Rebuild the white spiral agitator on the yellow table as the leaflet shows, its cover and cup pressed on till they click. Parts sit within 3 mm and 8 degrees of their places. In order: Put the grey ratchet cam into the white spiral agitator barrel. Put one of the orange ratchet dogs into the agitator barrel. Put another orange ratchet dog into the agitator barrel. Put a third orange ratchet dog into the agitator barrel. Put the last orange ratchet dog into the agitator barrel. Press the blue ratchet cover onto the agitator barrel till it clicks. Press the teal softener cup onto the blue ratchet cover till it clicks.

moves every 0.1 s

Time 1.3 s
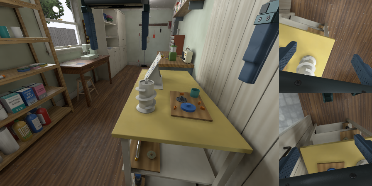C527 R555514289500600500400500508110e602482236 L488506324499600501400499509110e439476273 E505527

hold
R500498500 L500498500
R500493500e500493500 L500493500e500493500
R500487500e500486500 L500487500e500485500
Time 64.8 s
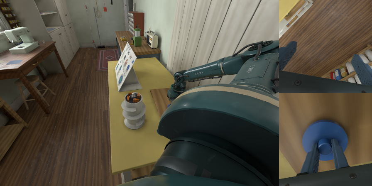C539 R554629377501600492599500512025e589531330 L415502276499600500435499424110e428472206 E450538

R500488500
R500483500
R500482500e506497493
R500488501
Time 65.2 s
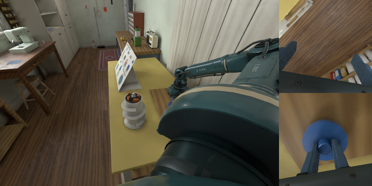C539 R555623377501600492599500512025e590529328 L415502276499600500435499424110e428472206 E450538

hold
hold
hold
hold
R494493497
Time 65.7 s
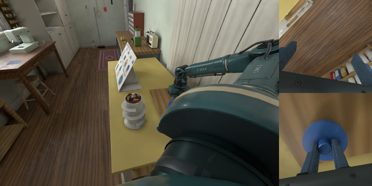C539 R555622377501600492599500512025e591529327 L415502276499600500435499424110e428472206 E450538

R488486495
R482478492
R477472490
R471465488
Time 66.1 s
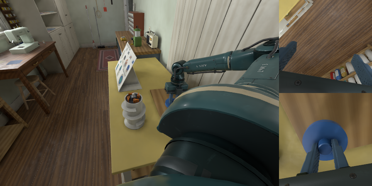C539 R549615374502600492599499512025e592528326 L415502276499600500435499424110e428472206 E450538

R465459485
R463456484500501500500
R462455484
R463456484500501501500
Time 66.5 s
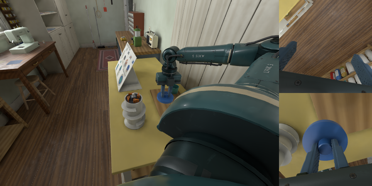C539 R532594367502600493599499511025e591528327 L415502276499600500435499424110e428472206 E450538

R465459485
R469464487
R475471489
R481478492
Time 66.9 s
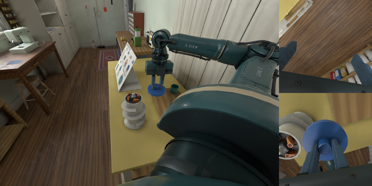C539 R519578362501600494599500510025e586533333 L415502276499600500435499424110e428472206 E450538

R487485495
R494493498500501500500
R498498499
hold
